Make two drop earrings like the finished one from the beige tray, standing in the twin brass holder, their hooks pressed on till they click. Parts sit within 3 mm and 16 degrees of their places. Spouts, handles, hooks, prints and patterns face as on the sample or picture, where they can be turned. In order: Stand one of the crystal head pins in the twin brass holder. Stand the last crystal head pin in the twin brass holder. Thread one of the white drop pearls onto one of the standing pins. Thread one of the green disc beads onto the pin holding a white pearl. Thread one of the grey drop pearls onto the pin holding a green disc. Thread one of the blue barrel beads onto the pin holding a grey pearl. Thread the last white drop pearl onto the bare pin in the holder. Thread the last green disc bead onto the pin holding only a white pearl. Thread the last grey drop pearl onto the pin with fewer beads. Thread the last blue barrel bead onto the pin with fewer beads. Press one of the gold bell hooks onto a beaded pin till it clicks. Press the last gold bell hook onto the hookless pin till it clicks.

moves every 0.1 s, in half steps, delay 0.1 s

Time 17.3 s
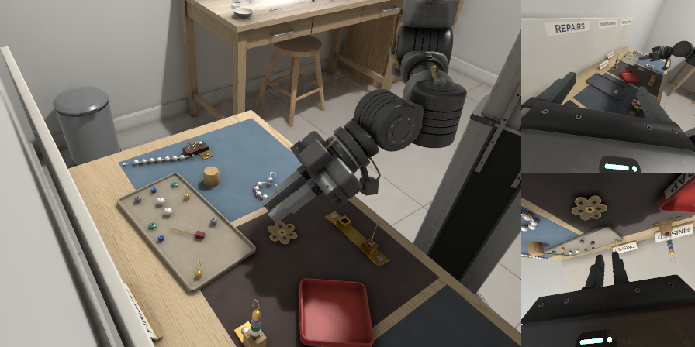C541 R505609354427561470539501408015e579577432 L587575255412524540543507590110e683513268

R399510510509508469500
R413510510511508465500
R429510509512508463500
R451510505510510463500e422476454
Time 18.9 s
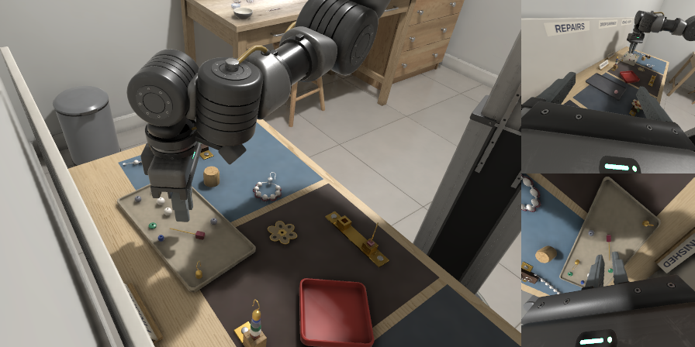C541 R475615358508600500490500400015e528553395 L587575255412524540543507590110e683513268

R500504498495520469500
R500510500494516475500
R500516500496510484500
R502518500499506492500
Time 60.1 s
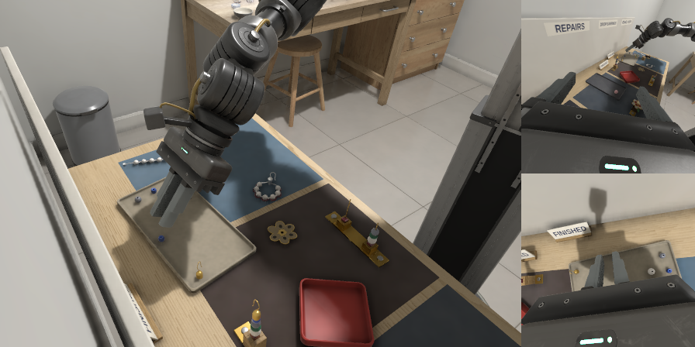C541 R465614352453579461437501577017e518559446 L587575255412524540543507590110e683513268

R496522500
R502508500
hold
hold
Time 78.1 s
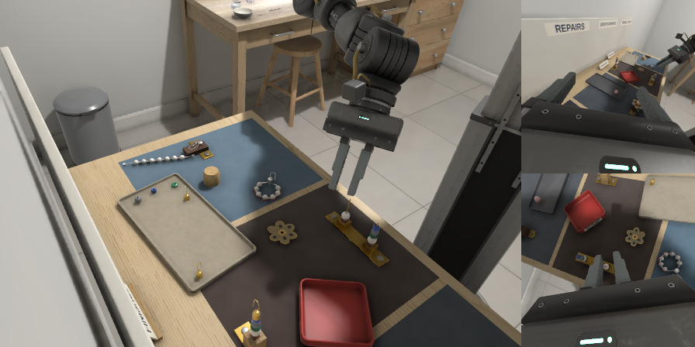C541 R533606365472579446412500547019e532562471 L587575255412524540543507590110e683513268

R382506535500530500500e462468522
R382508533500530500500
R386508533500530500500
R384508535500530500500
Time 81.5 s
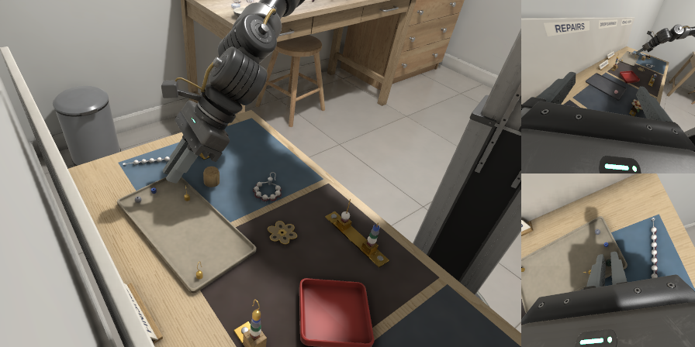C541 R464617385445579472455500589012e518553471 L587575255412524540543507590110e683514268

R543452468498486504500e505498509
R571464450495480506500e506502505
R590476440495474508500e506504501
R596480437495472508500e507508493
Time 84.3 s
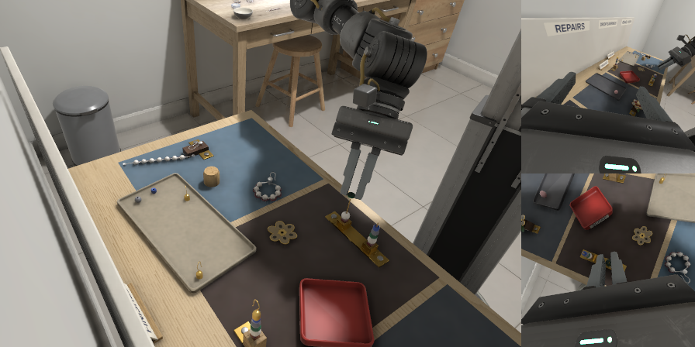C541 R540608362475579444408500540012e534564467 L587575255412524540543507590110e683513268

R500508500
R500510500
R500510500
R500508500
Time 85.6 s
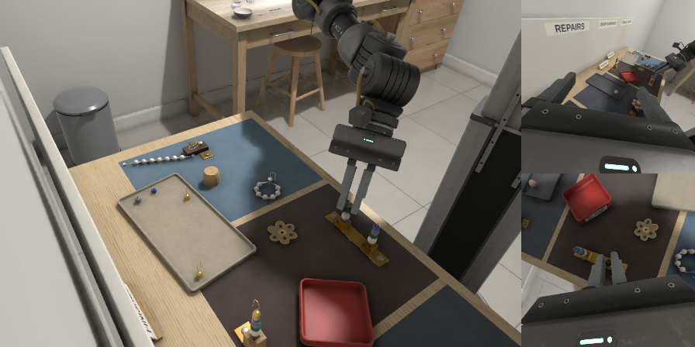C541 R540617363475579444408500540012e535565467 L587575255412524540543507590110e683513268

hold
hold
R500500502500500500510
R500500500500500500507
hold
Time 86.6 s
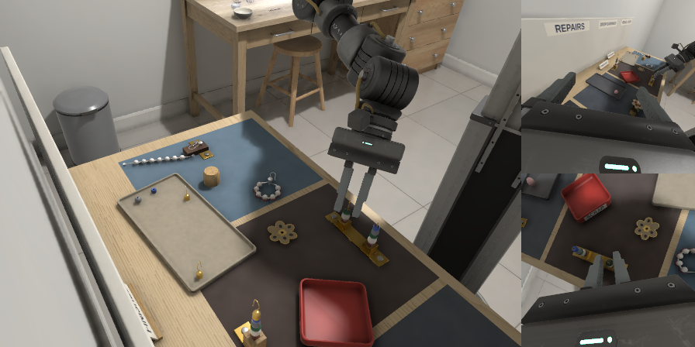C541 R540617363475579444408500540019e535564467 L587575255412524540543507590110e683513268

R498450500
R494452501500502500500
R472462503500510500500
R441478506500518500500
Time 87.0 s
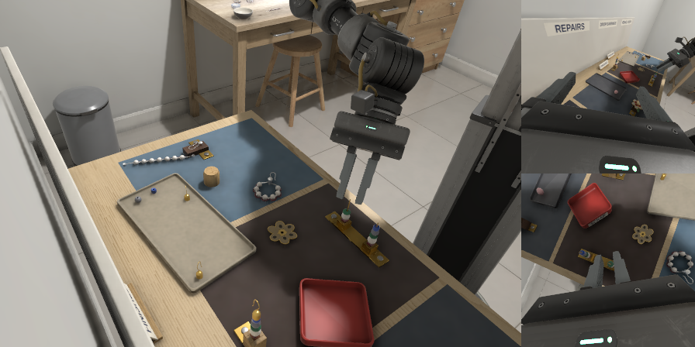C541 R539608363475579444409500541019e533563467 L587575255412524540543507590110e683513268

R413492510500526500500
R394500514500530500500
R384504515500532500500
R382506517500534500500e488492503
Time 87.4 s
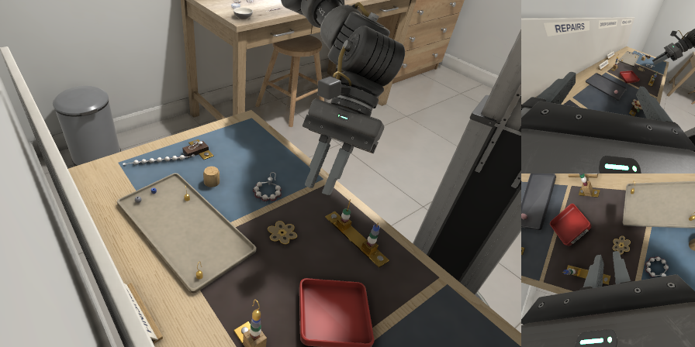C541 R521606365465579450418500557019e526559469 L587575255412524540543507590110e683513268

R384508517500534500500
R386508515500534500500
R384506515500534500500
R384506515500534500500
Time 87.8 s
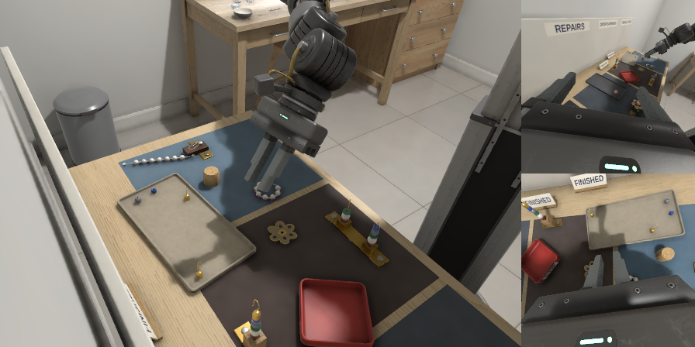C541 R500608367455579458432500573019e526559468 L587575255412524540543507590110e683513268

R384506517500534500500e497508468
R386506517500534500500e493508463
R388508517500534500500e486502458
R388510517500534500500e476496456
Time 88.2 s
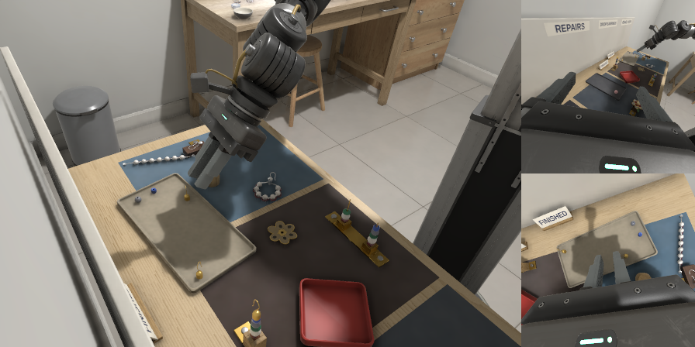C541 R475609371446579470452500588019e525561462 L587575255412524540543507590110e683513268

R394514514500532500500e472492453
R408520513502528502500e472492455
R435528512502520502500
R467532507500512500500
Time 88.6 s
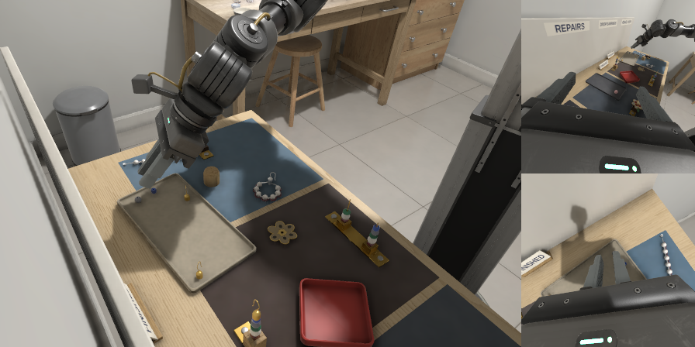C541 R452613374441579485475500597019e519560450 L587575255412524540543507590110e683513268

R490526501500504500500
hold
hold
hold
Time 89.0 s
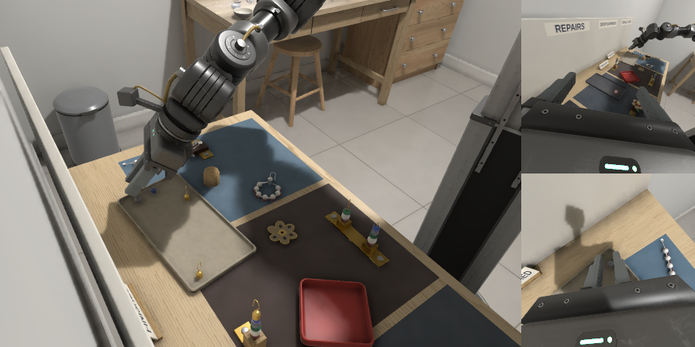C541 R449618374440579486478500597019e519560449 L587575255412524540543507590110e683513268

hold
R502518502
R502534502
R502538500
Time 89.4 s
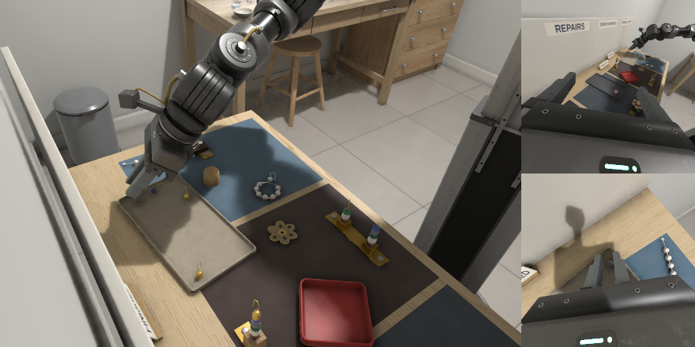C541 R449620375440579487478500597019e519560449 L587575255412524540543507590110e683513268

R500526498
R500514500
R500504500
hold
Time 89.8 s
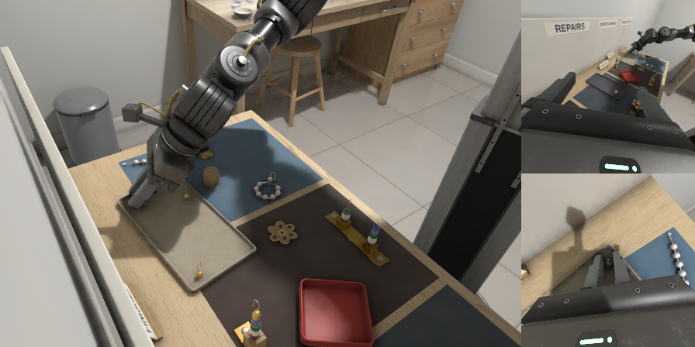C541 R449625374440579486478500597019e519560447 L587575255412524540543507590110e683513268

hold
R500500500500500500481
hold
hold
hold
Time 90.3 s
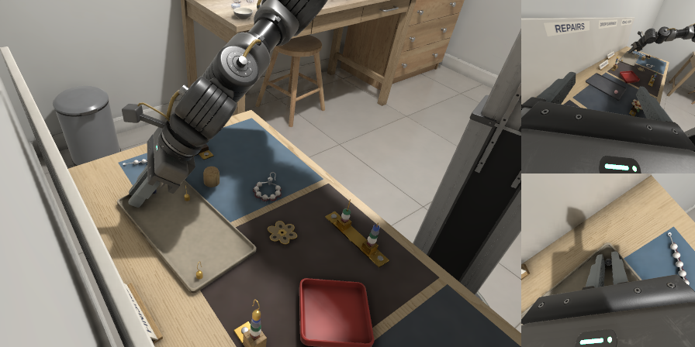C541 R449625374440579487478500597011e519560447 L587575255412524540543507590110e683513268

hold
hold
R502474500500496502500
R508450497500492502500
R533434491498484504500
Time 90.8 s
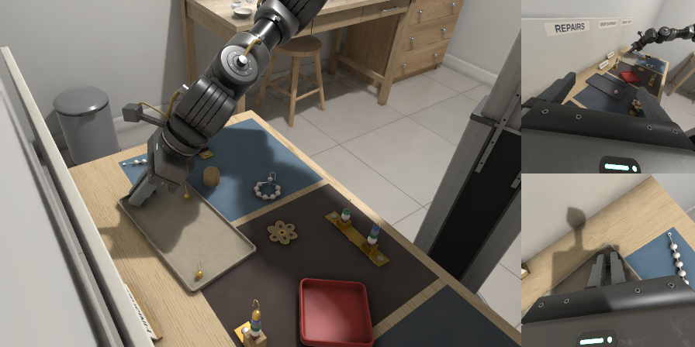C541 R450623374440579486477500597010e519560448 L587575255412524540543507590110e683514268

R564436482497476506500e511498549
R589448476497470508500e513496551
R605464472497468508500e508492547
R615478471495466508500e500488542
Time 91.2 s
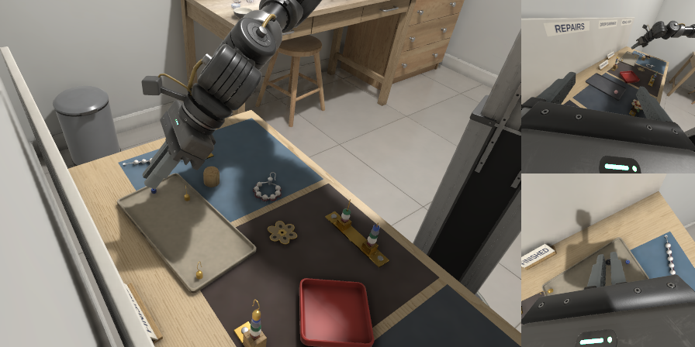C541 R461611371440576476462500593010e520559457 L587575255412524540543507590110e683513268

R617486471495466506500
R617490477495468506500
R618488483498468504500
R619488491500468500500
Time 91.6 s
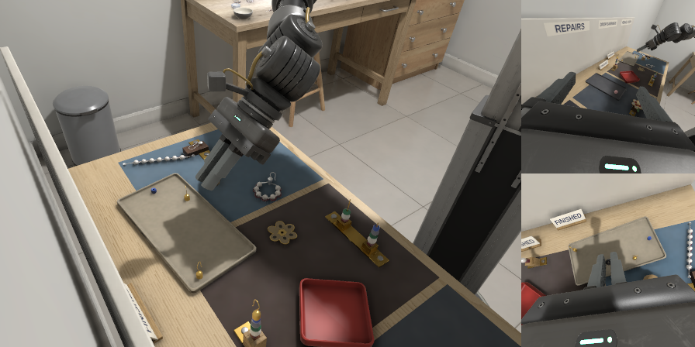C541 R488606365445572458439500579010e518555465 L587575255412524540543507590110e683513268

R621490495502468496500
R622492504505468494500
R620490507507468495500
R621490514507468495500
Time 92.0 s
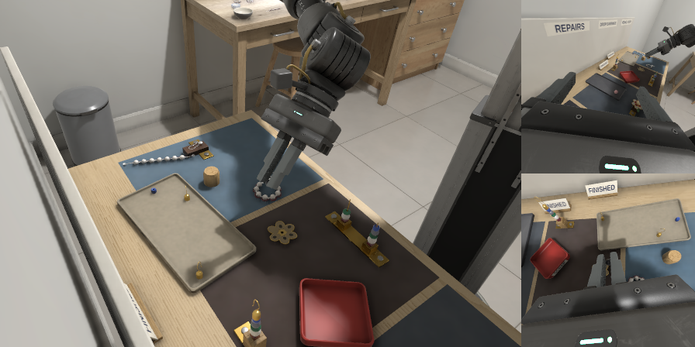C541 R513604365458574448423500563010e521556468 L587575255412524540543507590110e683513268

R619492515507468495500
R613496517506470497500
R597504515506474497500
R567514512504482498500
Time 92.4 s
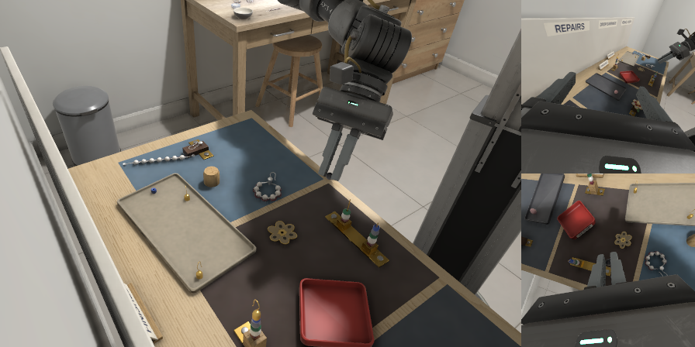C541 R534603368470578444412500547010e527559470 L587575255412524540543507590110e683513268

R532520505
R512516501
hold
hold
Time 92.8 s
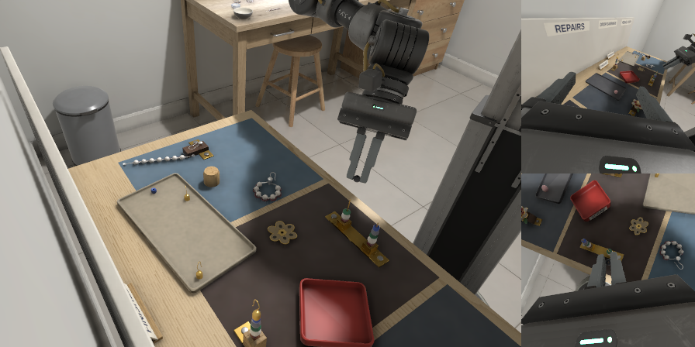C541 R543606370475579443408500540010e533562471 L587575255412524540543507590110e683513268

R500500500
R498500498
R493502487
R488504475
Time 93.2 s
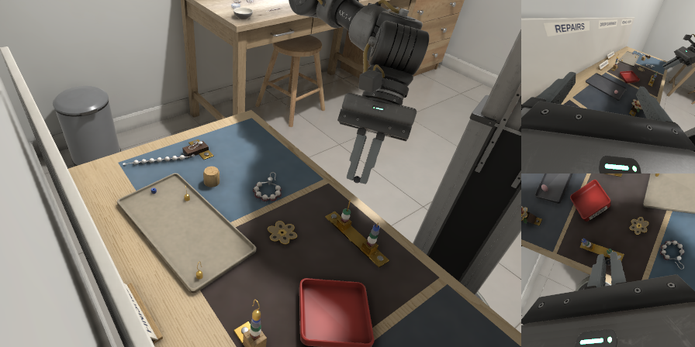C541 R543606369475579443408500540010e532562470 L587575255412524540543507590110e683513268

R485506468
R487506471
R492506481
R497504492
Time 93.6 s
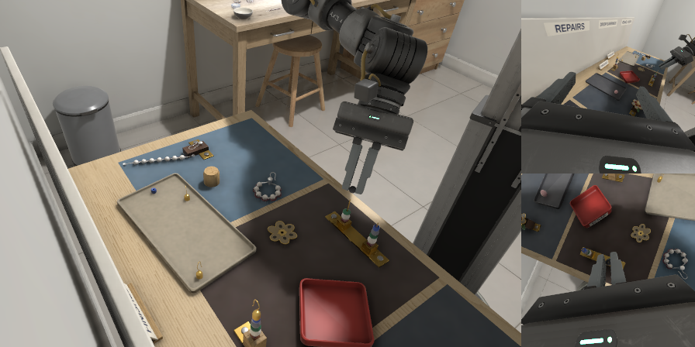C541 R540607363475579444408500540010e528562465 L587575255412524540543507590110e683513268

R500506498
R500508500
R500508500
R500508500
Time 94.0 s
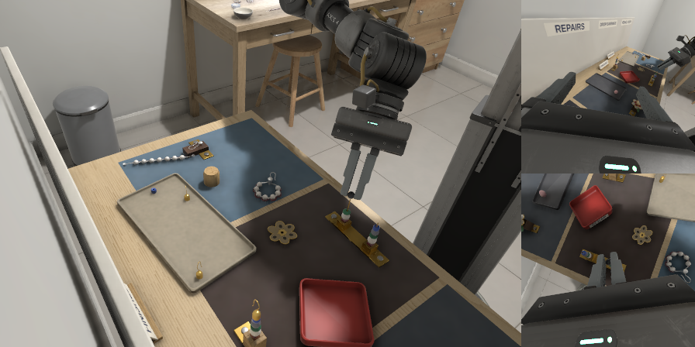C541 R540609363475579444408500540010e528561465 L587575255412524540543507590110e683513268

R500508500
R502508500
hold
R500502502
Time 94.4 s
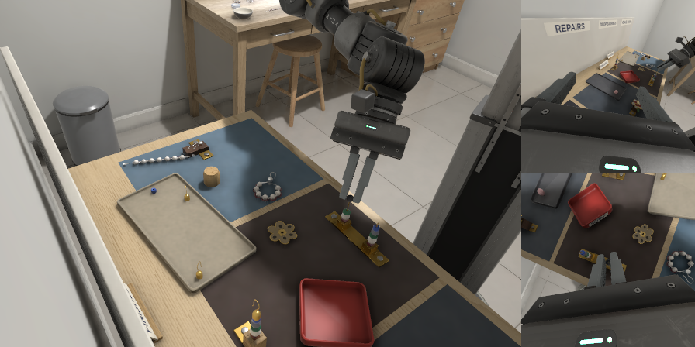C541 R540610363475579443408500540010e528562465 L587575255412524540543507590110e683513268

hold
hold
R500514500
R500526500
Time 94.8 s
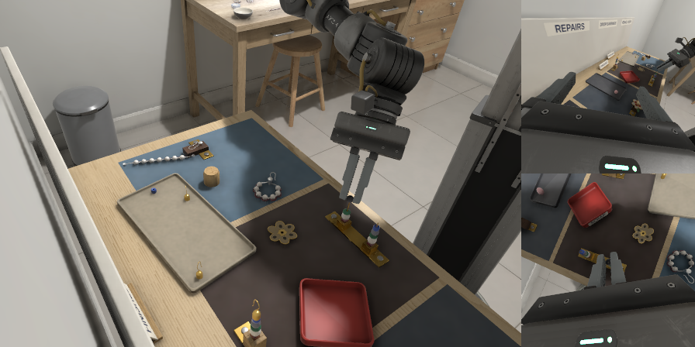C541 R540610363475579444408500540010e528562465 L587575255412524540543507590110e683513268

R500528500
R500520500
R502510500
hold
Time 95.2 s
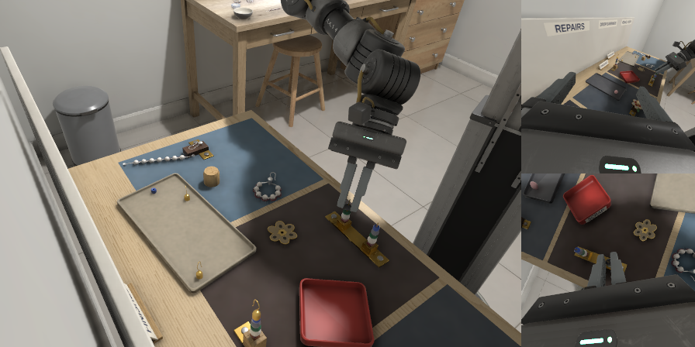C541 R540616363475579444408500540010e529562465 L587575255412524540543507590110e683513268

R500500500
hold
hold
hold
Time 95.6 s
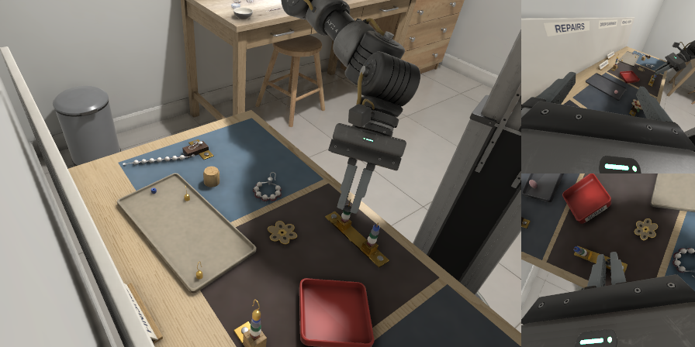C541 R540616363475579444408500540010e529562465 L587575255412524540543507590110e683513268

R500500500500498500510
R500500500500498500506
hold
hold
